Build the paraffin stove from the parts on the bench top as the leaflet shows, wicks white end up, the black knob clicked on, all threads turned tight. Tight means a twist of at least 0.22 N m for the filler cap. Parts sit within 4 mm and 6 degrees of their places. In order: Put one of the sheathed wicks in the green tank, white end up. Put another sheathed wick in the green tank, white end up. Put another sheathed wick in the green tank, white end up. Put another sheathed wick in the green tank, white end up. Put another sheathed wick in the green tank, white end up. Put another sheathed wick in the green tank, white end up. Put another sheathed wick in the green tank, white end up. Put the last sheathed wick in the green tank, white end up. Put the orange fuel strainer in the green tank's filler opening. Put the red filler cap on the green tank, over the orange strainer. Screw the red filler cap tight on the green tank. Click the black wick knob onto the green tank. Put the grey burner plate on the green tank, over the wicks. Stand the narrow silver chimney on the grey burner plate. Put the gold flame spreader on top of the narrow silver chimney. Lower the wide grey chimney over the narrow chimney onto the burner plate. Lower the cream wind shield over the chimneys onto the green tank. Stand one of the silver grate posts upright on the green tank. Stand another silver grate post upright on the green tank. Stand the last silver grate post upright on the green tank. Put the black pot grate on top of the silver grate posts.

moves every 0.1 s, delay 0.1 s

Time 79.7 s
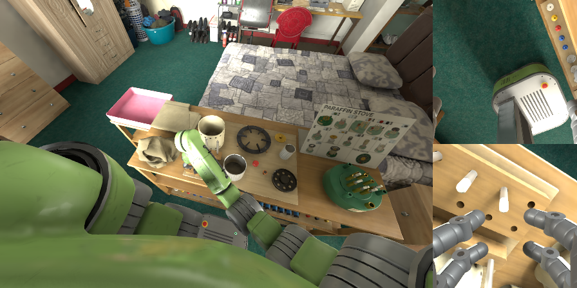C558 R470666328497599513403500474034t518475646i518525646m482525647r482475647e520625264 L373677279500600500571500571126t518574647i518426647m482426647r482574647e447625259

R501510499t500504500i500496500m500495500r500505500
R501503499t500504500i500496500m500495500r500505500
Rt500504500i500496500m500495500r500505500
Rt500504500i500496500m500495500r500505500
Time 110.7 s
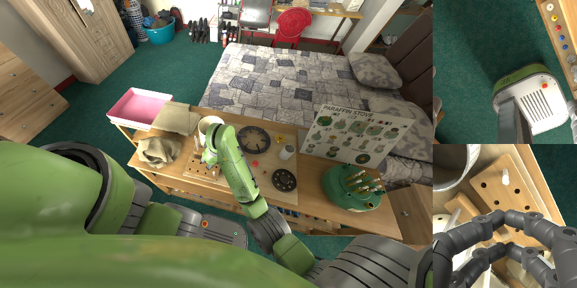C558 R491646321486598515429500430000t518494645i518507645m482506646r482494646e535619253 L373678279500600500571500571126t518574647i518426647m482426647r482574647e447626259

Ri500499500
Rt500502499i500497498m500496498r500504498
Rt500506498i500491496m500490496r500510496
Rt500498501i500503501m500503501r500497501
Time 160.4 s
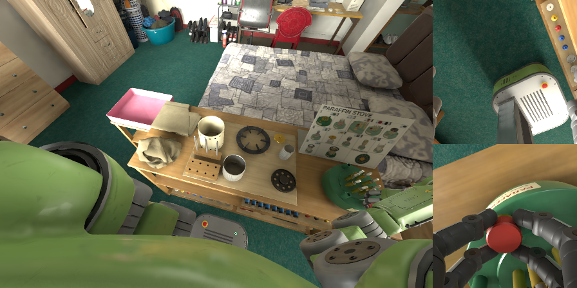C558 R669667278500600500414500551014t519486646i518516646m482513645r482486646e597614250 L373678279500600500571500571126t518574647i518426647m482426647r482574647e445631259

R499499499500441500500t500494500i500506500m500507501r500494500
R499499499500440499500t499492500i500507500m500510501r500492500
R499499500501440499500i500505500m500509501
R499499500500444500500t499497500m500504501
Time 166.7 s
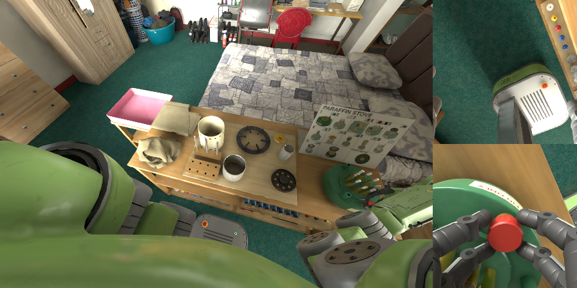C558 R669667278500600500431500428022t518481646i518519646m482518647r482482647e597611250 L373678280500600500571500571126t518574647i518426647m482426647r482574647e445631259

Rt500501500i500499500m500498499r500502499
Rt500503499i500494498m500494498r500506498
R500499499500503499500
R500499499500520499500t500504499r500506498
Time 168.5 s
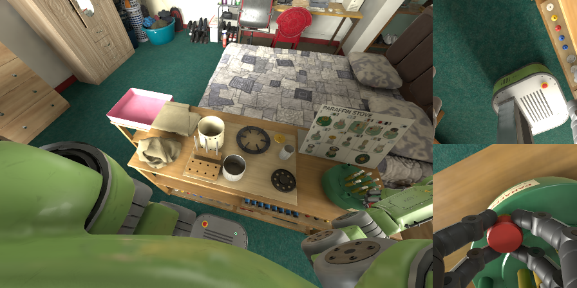C558 R669667278500600500421500561012t519486646i518514645m482512646r482489645e597615250 L373678279500600500571500571126t518574647i518426647m482426647r482574647e445631259

Ri500492497
Rt499504498i500493498m500495498r500506497
Rt499505498i500492497m500493497r500508497
Ri500493498m500495498r500506497
Ri500492497m500493497r500508497
Rt500503499i500496499m500497499r500504499
R498497499500499500500t501500500i500500499m500500501r500501500
R498497499500495500500t500499500i500501500m500501500r500499500
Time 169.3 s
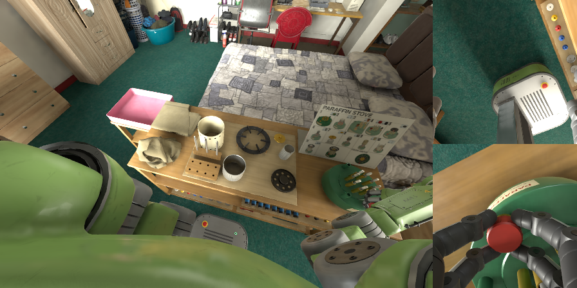C558 R669667278500600500421500561013t519485646i518514646m482512646r482488646e597615250 L373678279500600500571500571126t518574647i518426647m482426647r482574647e445630259

R498498499500489500500t500498500i500502500m500502500r500499500
R498498499500475500500t499498500i500502500m500502499r500498499
R498498499500456500500t500497500i500503500m500504500r500498499
R498499499500444500500t500494500i500506500m500509500r500492499
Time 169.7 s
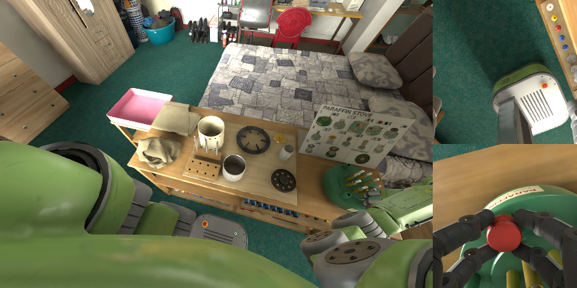C558 R669667278500600500411500545017t519483646i518516646m482514646r482486646e597615250 L373678279500600500571500571126t518574647i518426647m482426647r482574647e445630259

R499499499500441500500t500496500r500491500
R499500499500440500500t500497500
R499499500500440499500r500497501
R499499500500454499500r500500501
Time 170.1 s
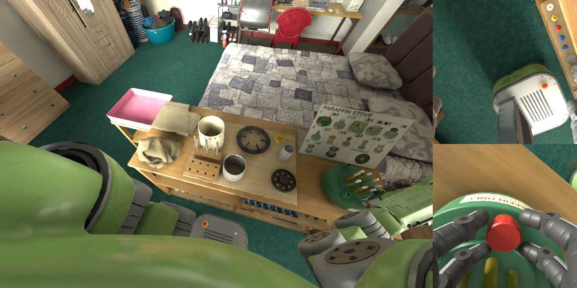C558 R669667278500600500412500453028t519478646i518522646m482522646r482477646e597612250 L373678280500600500571500571126t518574647i518426647m482426647r482574647e445631259

R499499499500477500500
hold
Ri500500501
hold
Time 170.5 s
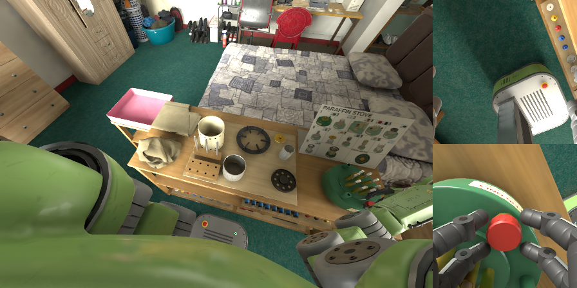C558 R669667278500600500431500428028t519478646i518522646m482523646r482477647e597611250 L373678280500600500571500571126t518574647i518426647m482426647r482574647e445631259

hold
hold
R500500500
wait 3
Rt500504501i500494500m500495501r500506500
Rm500491501
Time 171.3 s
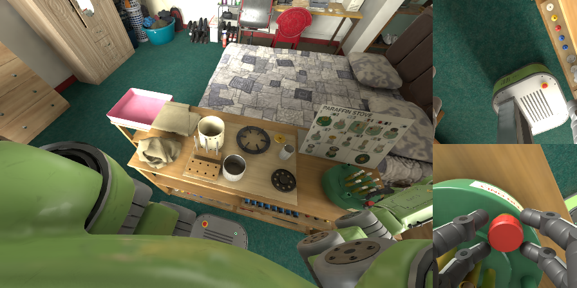C558 R669667278500600500431500428028t519478646i518522647m482523646r482477647e597611250 L373678280500600500571500571126t518574647i518426647m482426647r482574647e445631259

Rt500504500i500494499m500496500
Rt500506500i500495500m500494500r500506500
Rt500504498i500494498m500496498r500505498
Rt500506497i500490496m500491496r500509496
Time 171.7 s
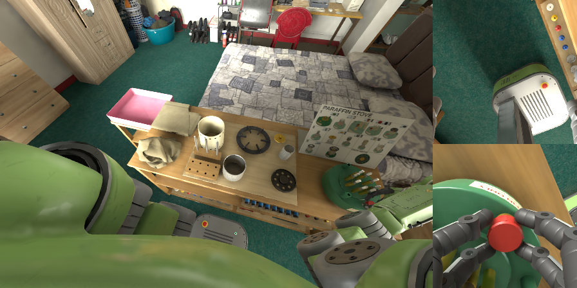C558 R669667278500600500431500428018t519483647i518517647m482516647r482483647e597611250 L373678280500600500571500571126t518574647i518426647m482426647r482574647e445631259

Ri500490496
Rt500503499i500493497m500496498r500504498
R499498499500511500500t500503499i500492497m500496499r500504499
R499498499500530500500e500499500 Le500501500
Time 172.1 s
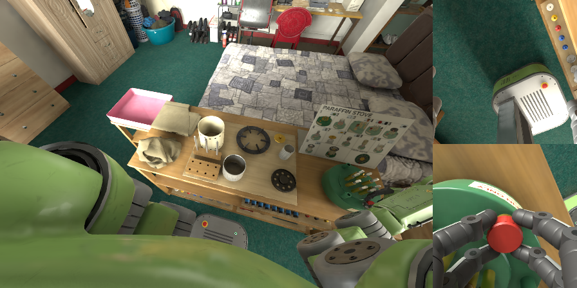C558 R669667278500600500431500428013t519486645i518515646m482512645r482488645e597611251 L373678280500600500571500571126t518574647i518426647m482426647r482574647e445631259

R500498500500544499500
R500498500500549499500m500495498r500505498
R499498499501549500500t499505499i500491497m500494498r500506498
R500499499501549500500t499506498i500489496m500493497r500507497
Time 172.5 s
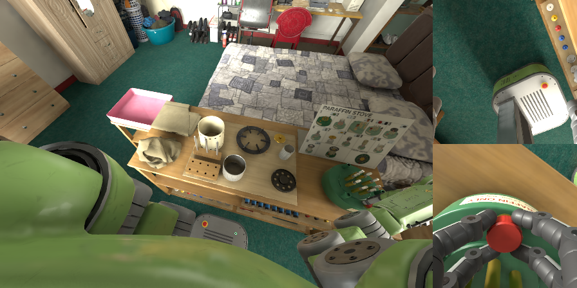C558 R669667278500600500403500476013t519486645i518514646m482512645r482488645e597612251 L373678280500600500571500571126t518574647i518426647m482426647r482574647e445631259

R500498499500550500500m500493497r500508497
R499498499500550500500
R499498499500538500500
R499498499500519500500
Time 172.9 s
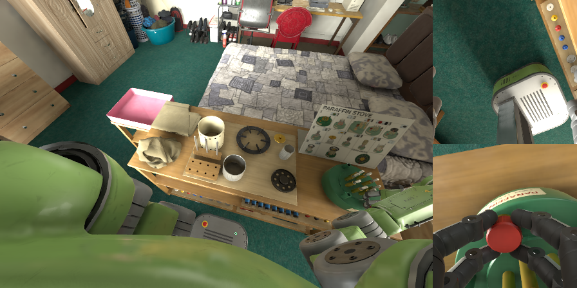C558 R669668278500600500412500547011t518486646i518513646m482511645r482488645e597614250 L373678279500600500571500571126t518574647i518426647m482426647r482574647e445631259

Rt500504498i500492497m500495498r500505498
Rt500503499i500494498m500497499r500503499
hold
hold
hold
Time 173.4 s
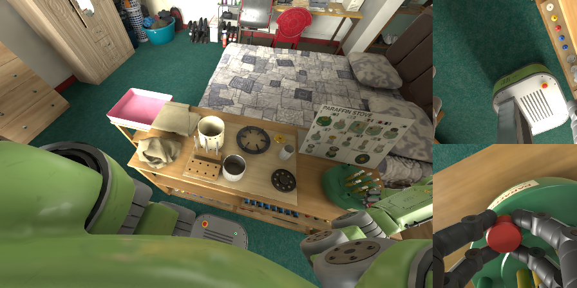C558 R669667278500600500421500561012t519486646i518514646m482512645r482488645e597615250 L373678279500600500571500571126t518574647i518426647m482426647r482574647e445631259

hold
R499497499
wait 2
Rt500503499i500495498m500497499r500503499
R498498499500498500500t500501500i500498500m500499500r500501500
R498498499500492500500t500499500i500501500m500501500r500499500
R499498499500483500500t500499500i500501500m500501500r500499500
R499498499500466500500t500498500i500502500m500502500r500498500
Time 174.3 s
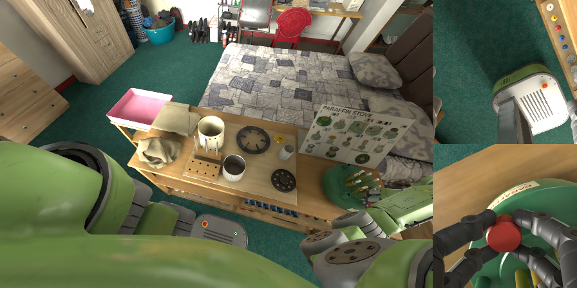C558 R669667278500600500419500559013t519485646i518515647m482512645r482487646e597615250 L373678279500600500571500571126t518574647i518426647m482426647r482574647e445631259

R499498499500450500500t500497500i500502500m500503500r500498500
R498499499500442500500t500494500i500505499m500507500r500494500
R499500499500440500500t500494500m500509500r500494500
R499500499500440500500t500496500i500504500m500507501r500495500
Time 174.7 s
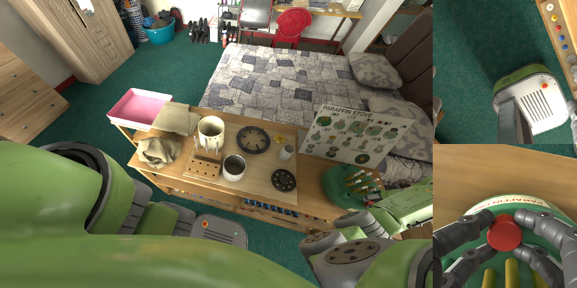C558 R669667278500600500400500495020t519482646i518518647m482516645r482483646e597613250 L373678279500600500571500571126t518574647i518426647m482426647r482574647e445631259

R499499499500444500500r500497501
R499499499500465500500i500502501
R499499499501487500500r500499500
Ri500501500r500499500
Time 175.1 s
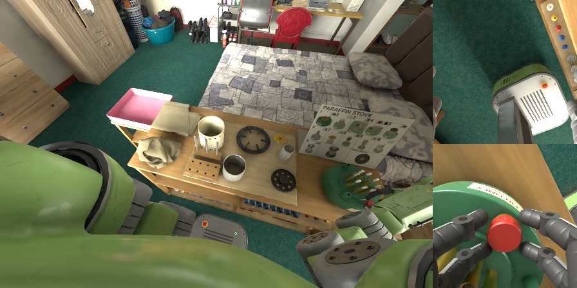C558 R669667278500600500430500429028t519478646i518522646m482522646r482478647e597611250 L373678280500600500571500571126t518574647i518426647m482426647r482574647e445631259

hold
hold
hold
R500500500
hold
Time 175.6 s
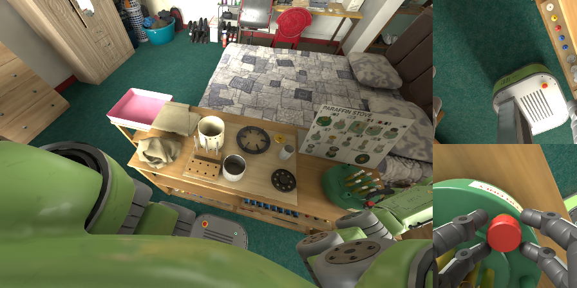C558 R669667278500600500431500428029t519478646i518523647m482522646r482478647e597611250 L373678280500600500571500571126t518574647i518426647m482426647r482574647e445631259

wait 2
Rt500504500i500495500m500496500r500505500
Rt500509500
Rt500504501i500495500m500496500r500505500
Rt500504500i500495500m500496500r500505500
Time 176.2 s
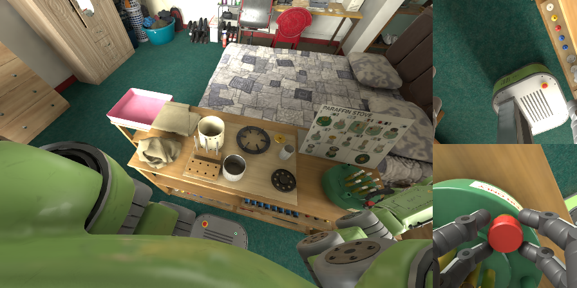C558 R669667278500600500431500428022t519482646i518519647m482520646r482481647e597611250 L373678280500600500571500571126t518574647i518426647m482426647r482574647e445631259

Rt500502500i500495500m500496500r500505500
Rm500496500
Rt500503499i500496498m500497499r500504498
Rt500505498i500493497m500494498r500506497
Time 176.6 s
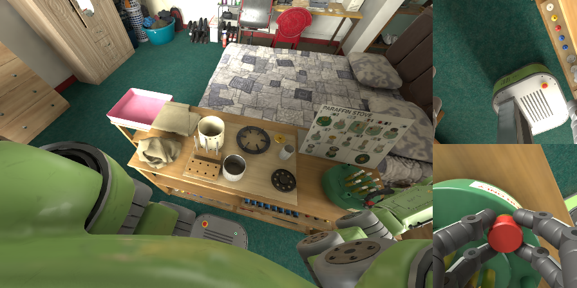C558 R669667278500600500431500428014t519485647i518515647m482516646r482486647e597611250 L373678280500600500571500571126t518574647i518426647m482426647r482574647e445631259

R499499500500511500500i500492497m500493497r500507497
R499499500500530500500t499505498i500492497
R499499499500544500500
R499498499500549500500t500505498m500494498
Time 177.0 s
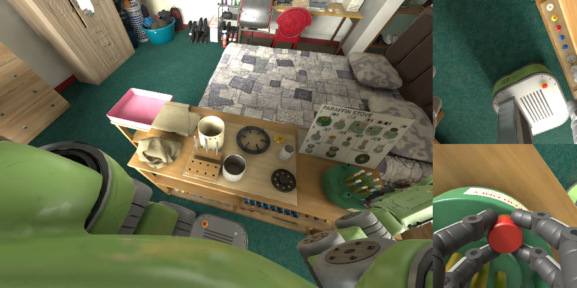C558 R669668278500600500413500450011t519486646i518513646m482514645r482488645e597611250 L373678280500600500571500571126t518574647i518426647m482426647r482574647e445631259

R499498500500550500500t500506498i500491497m500492497r500507497
R499498500500550500500t500507497i500490496m500491496r500509496
R499498500500549500500
R499498499500549500500r500509496
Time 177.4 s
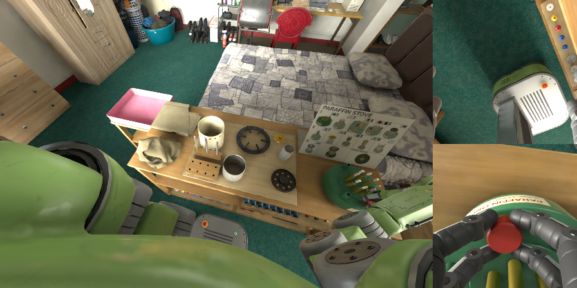C558 R669668278500600500402500521010t519487646i518513646m482513645r482488645e597614250 L373678280500600500571500571126t518574647i518426647m482426647r482574647e445631259

R499498499500539500500
R499498500500520500500i500490496
Rt499505498i500492497m500494498r500507497
Rt499504499i500494498m500496499r500505498
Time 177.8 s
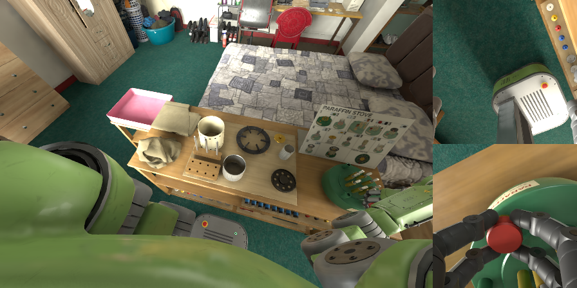C558 R669668278500600500421500562009t519487645i518512646m482512645r482489645e597615251 L373678279500600500571500571126t518574647i518426647m482426647r482574647e445631259

hold
Rt500503499i500496498m500497499r500504499
R499498499500499500500t500498499i500501499m500502500r500498500
R499498499500495500500t500493500i500507500m500508501r500492501
R499498500500489499500t500492501i500509501m500509501r500490501
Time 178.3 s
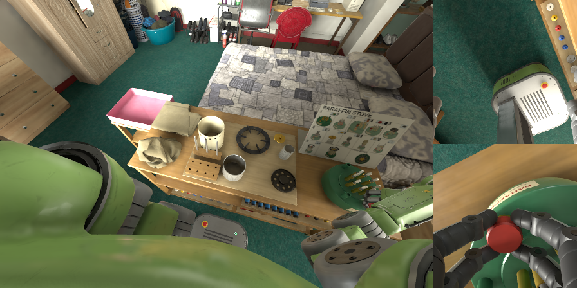C558 R669668278500600500420500560013t519485646i518514646m482514645r482487645e597615251 L373678280500600500571500571126t518574647i518426647m482426647r482574647e445631259

R499499499500475499500t499492501i500509501m500509501r500490501
R499500499500457500500t500496501m500504501r500495501
R499500499500445501500t500499500i500502500
R499499499500440500500
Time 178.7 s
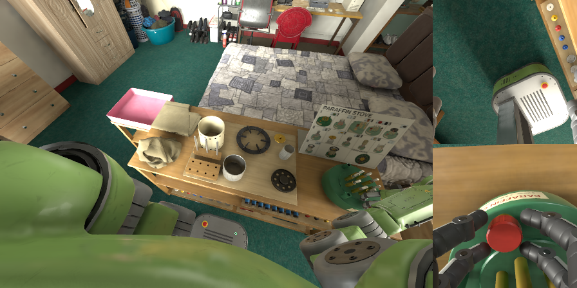C558 R669667278500600500402500517030t518477647i518523646m482523647r482477647e597614251 L373678280500600500571500571126t518574647i518426647m482426647r482574647e445631259

R499499499500440500500
R499499499500440500500
R499499499500453499500
R499500499500477500500
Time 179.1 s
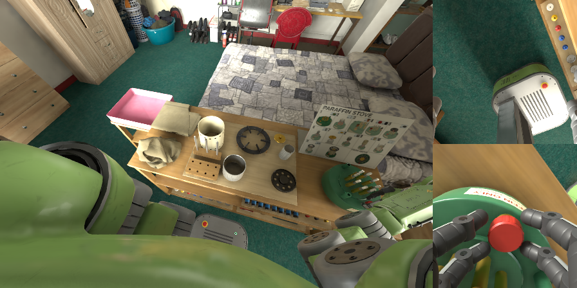C558 R669667278500600500423500436030t519477647i518523646m482523647r482477647e597612250 L373678280500600500571500571126t518574647i518426647m482426647r482574647e445631259

R499499500500494500500
hold
R499500499
Rt500505500i500495500m500494500r500506500
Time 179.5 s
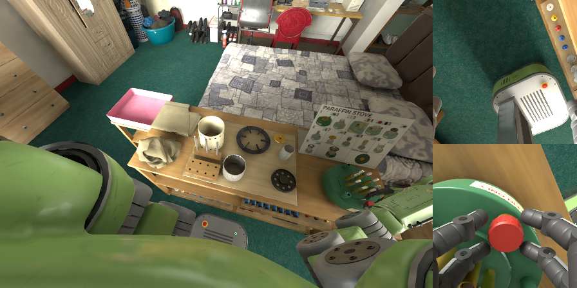C558 R669667278500600500431500427030t519477647i518523646m482523647r482477647e597611250 L373678280500600500571500571126t518574647i518426647m482426647r482574647e445631259

Ri500490500
Rt500505500i500496500m500494499r500506499
Rt500505500i500495500m500494499r500506499
Rt500501499i500498499m500498499r500503499
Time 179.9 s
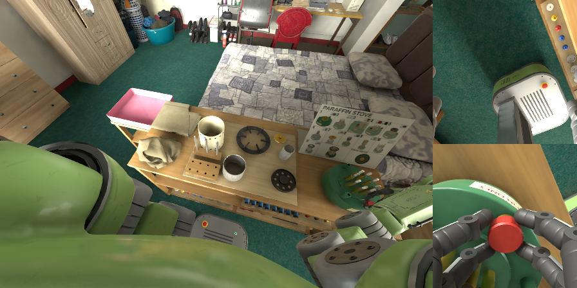C558 R669668278500600500431500428018t519483646i518517647m482517647r482483647e597611250 L373678280500600500571500571126t518574647i518426647m482426647r482574647e445631259

Rt500504499i500492498m500493498r500507498
Rt500505498i500490497m500491497r500509497
Rt500503499i500493498m500494498r500506498
R499499500500511500500t500503499i500493497m500494498r500506498
R499498500500531500500i500492497m500494498r500507498e500499500 Le500501500
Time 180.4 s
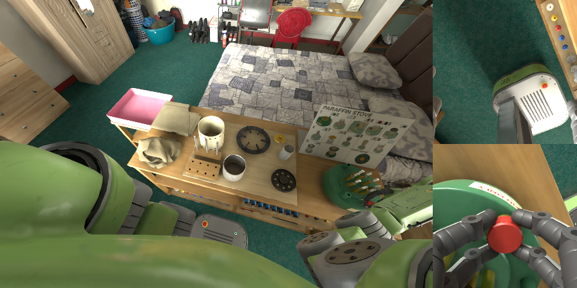C558 R669668278500600500431500428012t519486646i518514646m482513646r482487646e597611250 L373678280500600500571500571126t518574647i518426647m482426647r482574647e445631259

R500498500501545500500t500505498i500491497m500492497r500508497
R500499500501549500500i500491497r500508497
R499498499500549500500t500506498i500489496m500491497r500509496
R499498499500549500500t500506498i500488495m500489496r500510496
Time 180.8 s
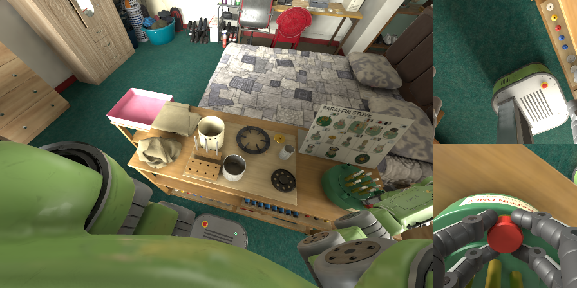C558 R669668278500600500403500476011t519487645i518514646m482512645r482488646e597612250 L373678280500600500571500571126t518574647i518426647m482426647r482574647e445631259

R500498500500550500500r500511496
R500498500500550500500t499507497i500488495r500512495
R499498499500538500500
R499498499500519500500
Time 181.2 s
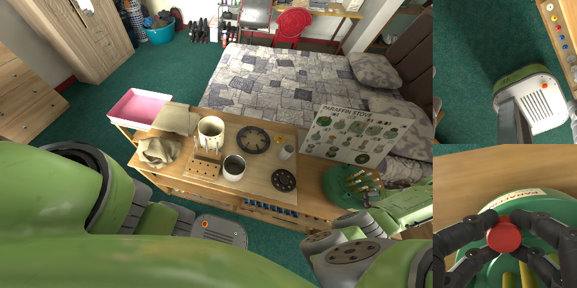C558 R669668278500600500408500539010t519487645i518513646m482511645r482488646e597614250 L373678279500600500571500571126t518574647i518426647m482426647r482574647e445631259

Rt500507498
hold
hold
hold
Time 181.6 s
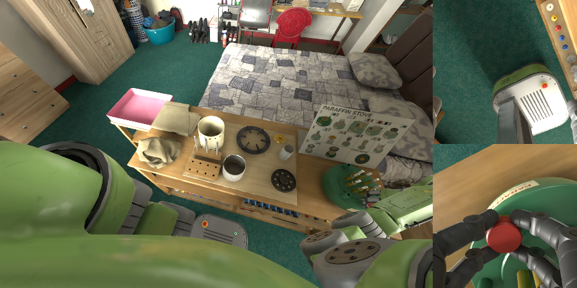C558 R669668278500600500421500561009t519487646i518513646m482511645r482488646e597615250 L373678279500600500571500571126t518574647i518426647m482426647r482574647e445631259

hold
R499497499
Ri500489496r500511496
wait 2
Rt500503499i500494498m500495498r500505498
R499497499500498499500t500499500i500499500m500499500r500500499
R499498499500492500500i500501500m500501500r500499500
R499498499500483500500t500498500i500501500m500501500r500499500
R499498499500466500500t500498500i500501499m500502500r500499500
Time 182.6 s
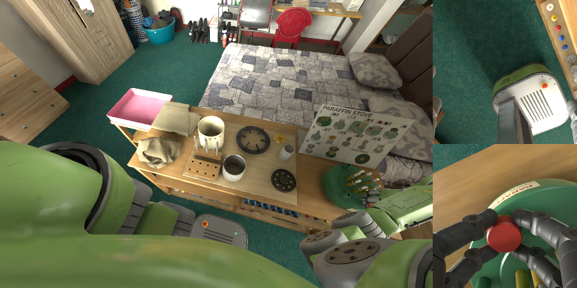C558 R669668278500600500419500559012t519486646i518514647m482512646r482487646e597615250 L373678279500600500571500571126t518574647i518426647m482426647r482574647e445631259

R499498499500450500500t500497500i500502499m500503500r500498500
R498499499500442500500t499492500i500507499m500509500r500493500
R498500499500440500500i500508500m500511500r500493500
R499500500500440500500i500506500m500508500
